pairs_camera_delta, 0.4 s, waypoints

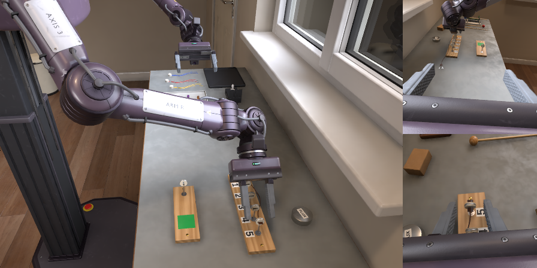R 128 175 658, 7 97 -25, -99 5 -9, 42. L -14 -220 992, 11 76 -64, -99 5 -11, 110. Camera 577, 0 -83 -56

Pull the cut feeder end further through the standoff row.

R: position x=+2 y=+10 z=-8 rotation rx=+24.3 ry=-1.5 rz=+2.4 | L: position x=+0 y=+0 z=+0 rotation rx=+0.0 ry=+0.0 rz=+0.0
